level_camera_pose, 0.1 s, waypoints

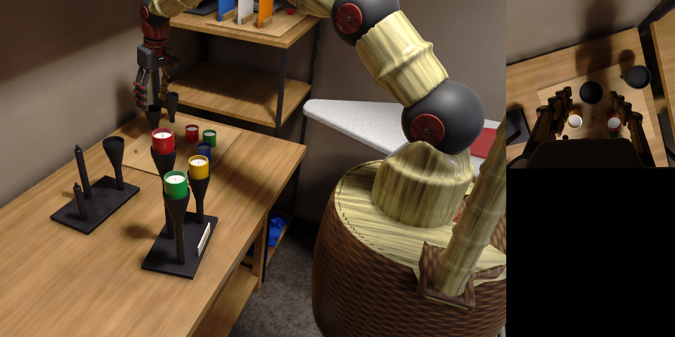R -280 582 1183, -14 99 10, 60 0 80, 74. Base. Camera 728, 3 57 82, 100 -5 0
R430646546486599510560500580074 B500500500

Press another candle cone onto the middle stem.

R430650546486599510561501579074 B501500500
